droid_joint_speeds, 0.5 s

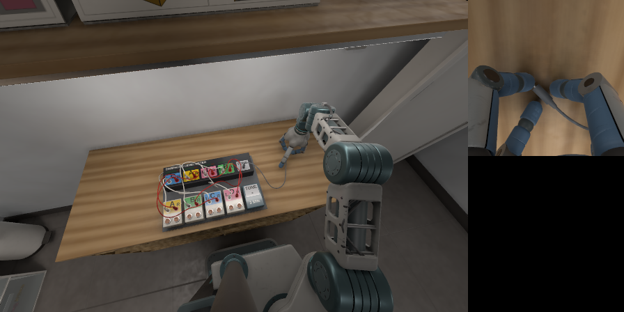R joints -41 -34 52 67 0 61 -151, 320 587 18, 0 0 -100, -70 -72 0, 120, tips 0 -32 157, 20 0 157, 0 107 150, -20 0 157. Torso joints 521. Base. Head 78 60. Camera -46 228 697, 10 49 -87, 98 -21 0

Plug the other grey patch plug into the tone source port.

[0.00, 0.00, 0.00, 0.00, 0.00, 0.00, 0.00, 0.24, 0.000, -0.003, 0.002, -0.032, 0.000, -0.005, 0.000, 0.000, 0.000, 0.031, 0.000, -0.003, 0.000, 0.000, 0.000, 0.000, 0.00, 0.00]
